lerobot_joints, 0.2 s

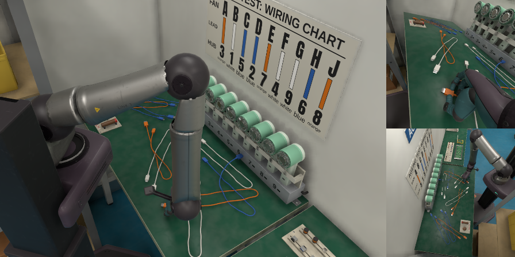R joints 80 68 -13 111 -109 -54 28, 153 -251 -4, -1 34 -94, 100 4 1, 4, tips 19 33 107, 19 59 108, 7 44 66, -10 42 58, -21 41 53. Torso joints 780. Base. Camera -459 -472 901, 73 17 -66, 24 -97 1
{"j1.pos": 80.3, "j2.pos": 67.8, "j3.pos": -13.3, "j4.pos": 110.5, "j5.pos": -109.4, "j6.pos": -53.9, "j7.pos": 27.6, "grip.pos": 4, "thumb_x.pos": 18.6, "thumb_y.pos": 32.6, "thumb_z.pos": 106.5, "index_x.pos": 19.1, "index_y.pos": 58.7, "index_z.pos": 107.7, "middle_x.pos": 6.5, "middle_y.pos": 43.8, "middle_z.pos": 65.6, "ring_x.pos": -9.5, "ring_y.pos": 41.6, "ring_z.pos": 57.7, "little_x.pos": -21.4, "little_y.pos": 41.0, "little_z.pos": 52.5, "t1.pos": 779.7, "forward.pos": 0.0, "left.pos": 0.0, "turn_left.pos": 0.0}

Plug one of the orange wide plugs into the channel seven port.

{"j1.pos": 79.7, "j2.pos": 65.2, "j3.pos": -14.1, "j4.pos": 112.1, "j5.pos": -110.2, "j6.pos": -54.7, "j7.pos": 28.7, "grip.pos": 0, "thumb_x.pos": 18.8, "thumb_y.pos": 48.0, "thumb_z.pos": 97.8, "index_x.pos": 21.5, "index_y.pos": 42.4, "index_z.pos": 97.8, "middle_x.pos": 6.5, "middle_y.pos": 43.8, "middle_z.pos": 63.5, "ring_x.pos": -10.0, "ring_y.pos": 41.8, "ring_z.pos": 57.0, "little_x.pos": -21.2, "little_y.pos": 41.3, "little_z.pos": 51.2, "t1.pos": 779.7, "forward.pos": -0.1, "left.pos": 0.1, "turn_left.pos": 0.0}
